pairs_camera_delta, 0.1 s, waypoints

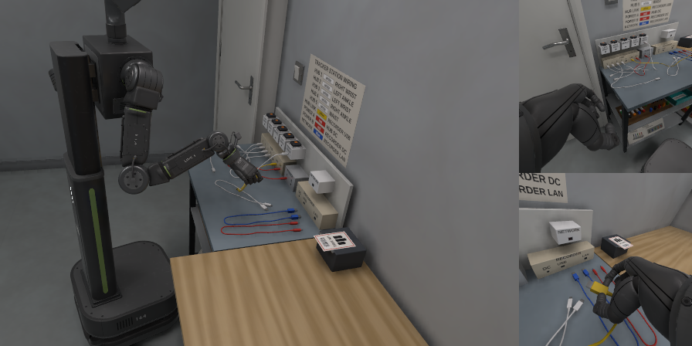R -19 27 1365, 25 59 77, 74 40 -55, 5, tips 16 25 91, 17 49 92, 6 38 53, -9 36 47, -19 35 43. L -506 -330 1815, 8 100 -1, -95 7 -31, 15, tips 14 -20 90, 14 -58 91, 6 -37 62, -8 -34 56, -18 -33 50. Base. Camera 843, 10 -86 -49

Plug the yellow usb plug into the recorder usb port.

R: position x=+61 y=+50 z=+52 rotation rx=-1.0 ry=+11.7 rz=+6.4 grip=-5 thumb thumb_x=+3 thumb_y=+16 thumb_z=-7 index index_x=+2 index_y=-16 index_z=-11 middle middle_x=+0 middle_y=+1 middle_z=-1 ring ring_x=+0 ring_y=+0 ring_z=-1 little little_x=+0 little_y=+0 little_z=+0 | L: position x=+0 y=+0 z=-1 rotation rx=-0.1 ry=-0.2 rz=+0.0 grip=+1 thumb thumb_x=+0 thumb_y=+1 thumb_z=+1 index index_x=+0 index_y=-1 index_z=+0 middle middle_x=+0 middle_y=+0 middle_z=-1 ring ring_x=+0 ring_y=+0 ring_z=+0 little little_x=+0 little_y=+0 little_z=+0 | base forward=+0 left=-1 turn_left=+0.0
